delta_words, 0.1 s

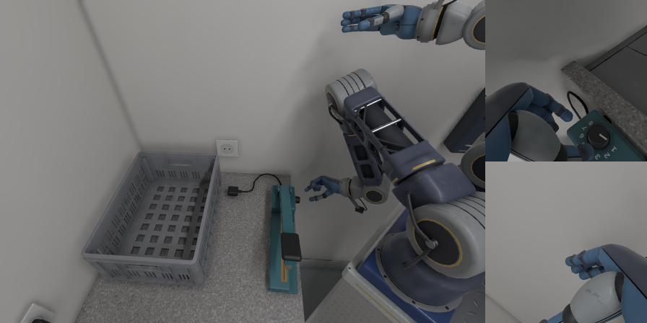R 228 139 550, -99 15 3, 4 10 99, 81, tips 13 -10 103, 18 89 104, 3 90 105, -11 90 102. L 237 695 534, -87 47 -18, 12 -15 -98, 20, tips 12 -16 104, 13 -62 105, 5 -37 63, -8 -34 56. Camera 753, -1 70 71, 100 1 0

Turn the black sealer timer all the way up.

R right 0 tipaway 0 L left 24 down 15 near 3 tipaway 0 open 1t500500500i500500500m500500500r500500500
